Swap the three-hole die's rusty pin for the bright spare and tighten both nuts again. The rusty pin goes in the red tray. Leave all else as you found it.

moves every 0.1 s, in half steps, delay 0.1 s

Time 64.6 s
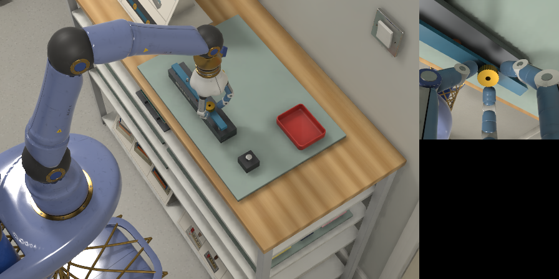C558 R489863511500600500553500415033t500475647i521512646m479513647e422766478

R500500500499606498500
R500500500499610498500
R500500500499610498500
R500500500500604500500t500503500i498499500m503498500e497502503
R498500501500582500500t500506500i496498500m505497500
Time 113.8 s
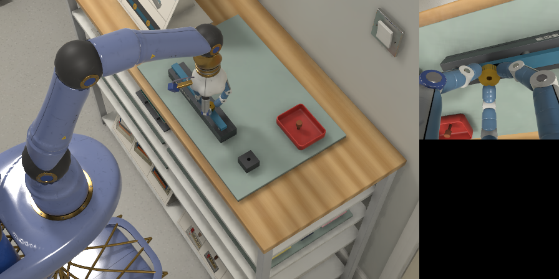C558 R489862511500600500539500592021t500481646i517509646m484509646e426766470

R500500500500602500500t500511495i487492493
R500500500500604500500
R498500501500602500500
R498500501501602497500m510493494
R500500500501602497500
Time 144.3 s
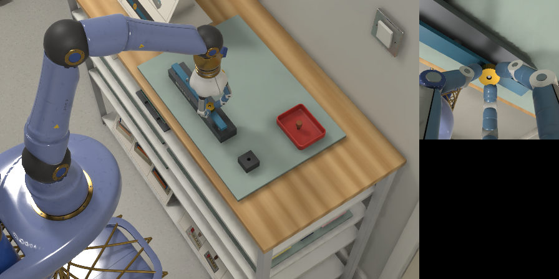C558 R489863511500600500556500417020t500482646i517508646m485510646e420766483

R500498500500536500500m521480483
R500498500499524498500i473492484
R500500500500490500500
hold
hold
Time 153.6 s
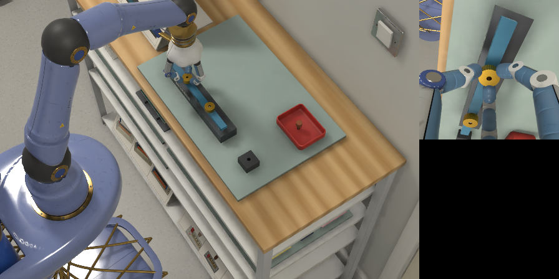C558 R473862534500600500597500525021t500482646i516509646m484510645e418766484

R498500501501606497500
R497500499502606499500
R498500501502606499500
R500500500500606500500
R498500501499604498500
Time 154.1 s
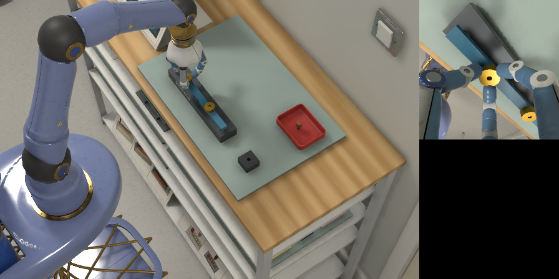C558 R473862534500600500574500433021t500482646i516509646m484510645e416766486

R498500501499606498500
R498500501500606500500
R500500500500604500500
R500500500499606498500m509492495
R498500501499602498500
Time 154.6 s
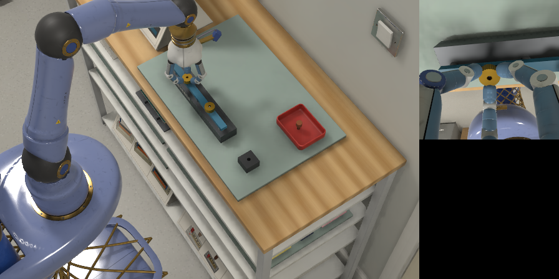C558 R473862534500600500486500401021t500482646i517509646m484510645e414766488

R498500501500582500500
R498500501500558500500
R498500501500546500500
R499502498500544500500e487504516
R497502499500540500500t500506498i491496496m506495497e471508537
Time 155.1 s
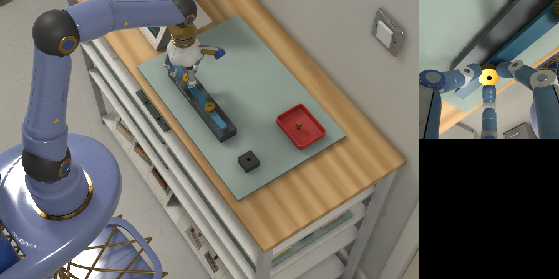C558 R473863534500600500429500429021t500481646i517508646m484509645e413767490

R498500501500528500500t500502499i498499499m502499499e472510538
R498500501500502500500t500500499i501501500m500501500
R500500500500452500500t500499500i501501500m499501500
R500500500500410500500t500498500i501501500m498501500
R500500500500392500500i502501500m498501500
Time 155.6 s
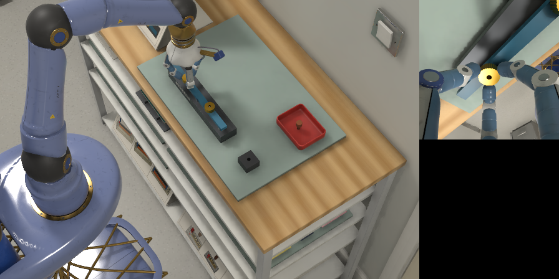C558 R473862534500600500435500424025t500479646i519510646m483510645e409768495

R500500500500390500500m498501500
R500500500500390500500m499501500
R500500500500392500500
R502498499500392500500
R502498499501390502500t500499500i501501500m499501500
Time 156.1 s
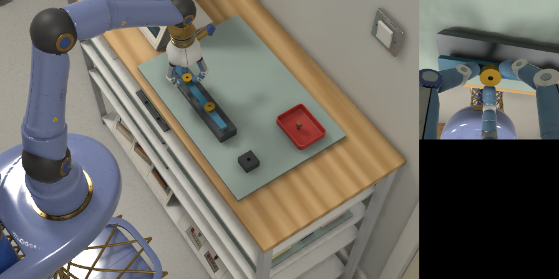C558 R473863534500600500541500409028t500478646i520511646m482511645e412767491

R500500500499392503500t500498500m498501501
R500500500500392500500
R500500500500392500500
R499498498501392502500m499500500
R500500500501392502500m499500500
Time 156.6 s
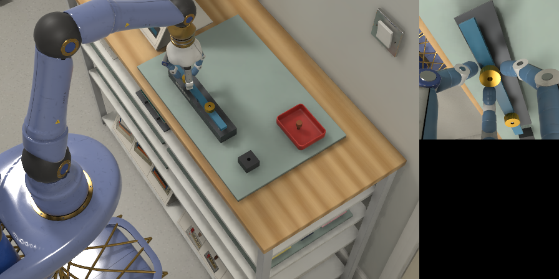C558 R473863534500600500597500476031t500476646i521512646m480512646e414766488

R500500500500392500500
R500500500500392500500
R500500500499390503500
R500500500499392503500
R500500500500392500500
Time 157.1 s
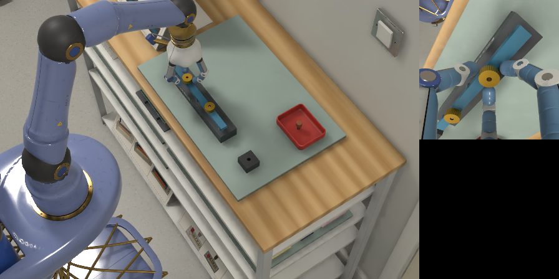C558 R473863534500600500571500571032t500476646i521512646m479512646e416766486

R500500500500394500500
R499500498500390500500
R502500499498392501500
R502498499499392503500
R500498500499392503500
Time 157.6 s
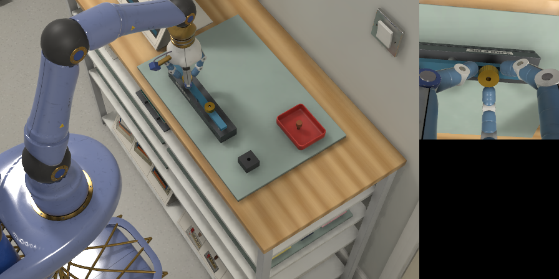C558 R473863534500600500478500598032t500476646i521512646m479512646e418766483

R500500500500392500500
R500500500500392500500e501500497
R500500500501392502500
R500500500501390502500
R501500497500392500500
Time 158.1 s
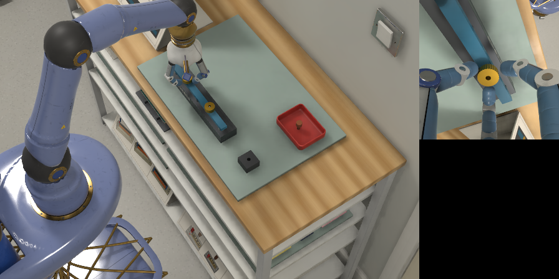C558 R473863534500600500403500523032t500476646i521512646m479512646e420766482

R500500500500392500500
R498500501500400500500t500503500i497499500m503499500
R500500500500422500500t500504500i496498500m504498500
R500498500500446500500
R500500500498454501500t500504500i496498500m504498500
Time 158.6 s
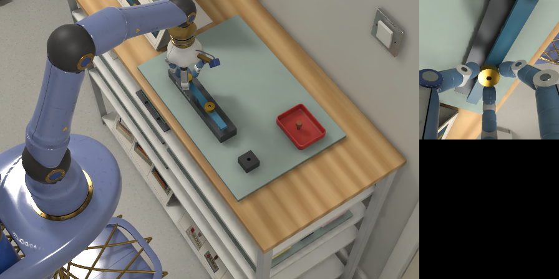C558 R473862534500600500416500446026t500479646i518510646m482511646e422766480

R499502498498458501500t500501500i499500500m501499500e528506479
R500502500500464500500t500504498i494497497m505497497e543508460
R502498499500480500500t500508496i489494494m510494494
Rt500508496i489493494m511494494
Rt500506498i494495497m509496496
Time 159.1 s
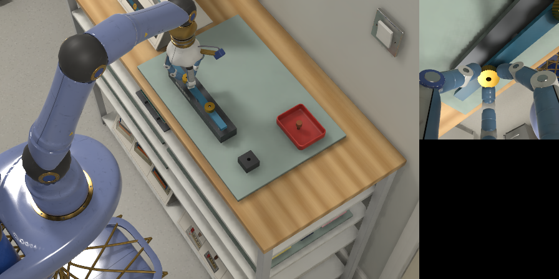C558 R473863534500600499432500426022t500481646i516510646m483509646e428767475

Rt500505498
hold
hold
R500496500
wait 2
R498496501502544499500
R498496501502590499500
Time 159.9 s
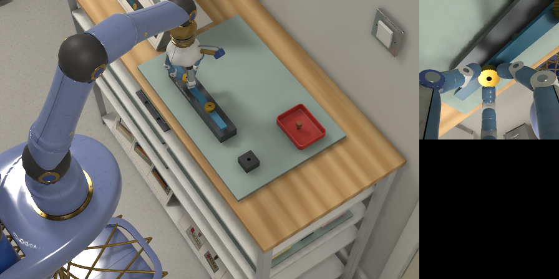C558 R473863534500600499432500427022t500481646i516510646m484509646e428767475

R500496500502608499500t500506497i492495496
R500496500501608497500t500508497i490495495m508495496
R500496500499608498500t500509496i488495494m509494495
R500498500500608500500i487495494m510493495
R500498500502608499500
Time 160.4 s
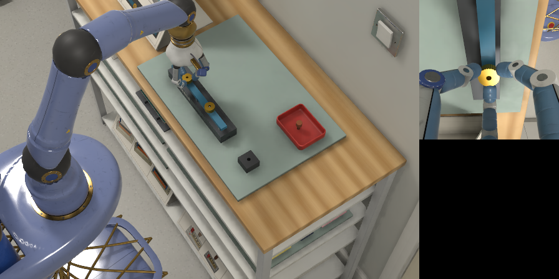C558 R473863534500600500401500510021t500481646i517508646m485510645e425767477

R499496498501610497500
R500496500499608498500
R498496501500608500500
R498496501500608500500
R497496499500606500500
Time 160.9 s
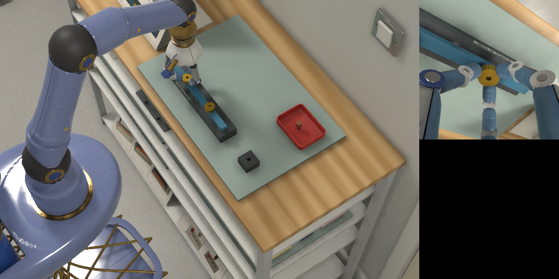C558 R473863534500600500456500590021t500481646i516509646m484509646e422766480

R498496501501606497500
R500496500501608497500i489495495m511493494
R497496499500608500500
R497496499500608500500
R498496501500608500500
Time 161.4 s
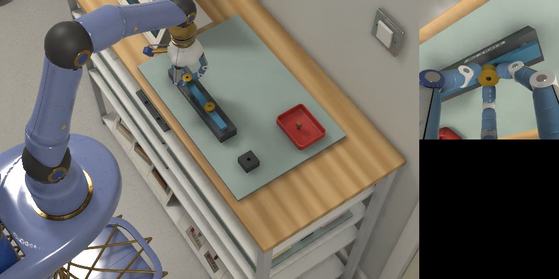C558 R473863534500600500552500585021t500481646i516509646m484509646e420766482

R498496501501608497500
R498498501501608497500
R498496501500608500500
R498496501500608500500
R498496501501608497500i489494494m512491493
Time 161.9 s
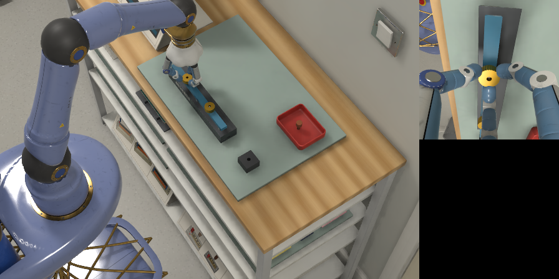C558 R473863534500600500600500501021t500481645i516510646m484510646e418766484

R498496501501608497500
R498496501500608500500
R498496501500608500500
R498496501499610498500
R498496501499608498500
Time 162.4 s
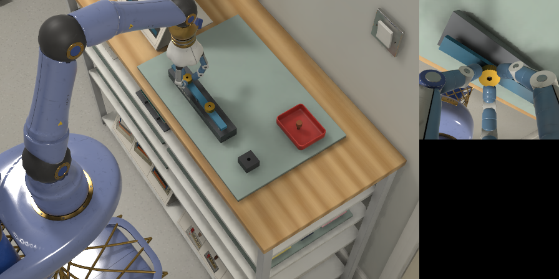C558 R473863534500600500554500416021t500482645i516510646m484510646e416766486

R498496501502608499500
R498496501502608499500
R498496501499602498500
R498496501499580498500
R498496501500558500500
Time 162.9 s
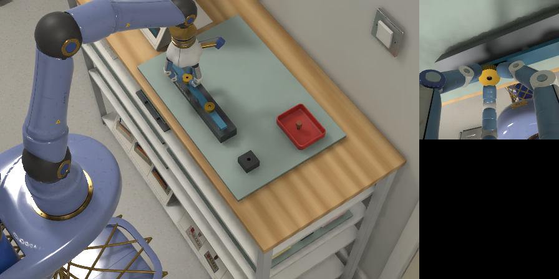C558 R473863534500600500459500409021t500481645i517509646m485510646e414766489

R498496501500546500500
R498498501500544500500i487495493m510492494e487504516
R498498501500540500500t500506498i491496496m507494496e470508539
R498496501500530500500t500502499i497499499m502498499e467510542
R498496501500506500500t500499500i501500500m500501500
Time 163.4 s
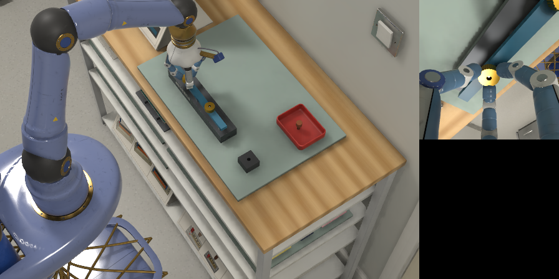C558 R473863534500600500422500437021t500481646i517509646m485509646e410767493

R500498500500456500500i501501500m499501500e497502503
R500498500500412500500t500499500i501501500m498501500
R500498500500394500500t500498500i501501500m498501500
R499500498500390500500m498501500
R500500500500390500500t500499500
